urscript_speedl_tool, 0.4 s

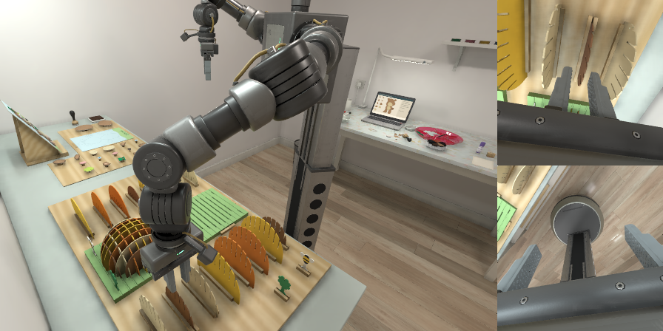R -158 208 1092, 0 100 0, -19 0 98, 110. L -124 489 345, 0 100 0, -69 0 -72, 22. Base. Camera 613, 3 50 87, 100 -5 0

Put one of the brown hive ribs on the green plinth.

speedl(in_tool([0.000, 0.000, 0.000, 0.00, 0.00, 0.00]), a=5) # right
rq_move(0) # right
speedl(in_tool([0.001, 0.011, 0.085, 0.00, 0.00, 0.00]), a=5) # left
rq_move(203) # left
set_base([0.000, 0.000, 0.000])
